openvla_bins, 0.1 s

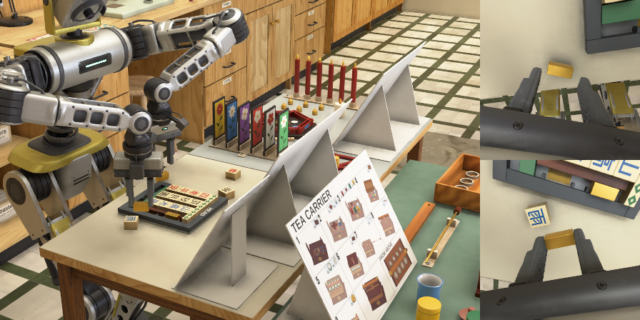R -238 98 1757, 0 92 40, 100 0 -1, 35. L -218 6 2033, 0 92 40, -78 25 -58, 47. Base. Camera 879, 0 -92 -40

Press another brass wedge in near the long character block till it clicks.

131 126 141 127 152 139 63 128 128 128 128 128 128 109 128 128 128
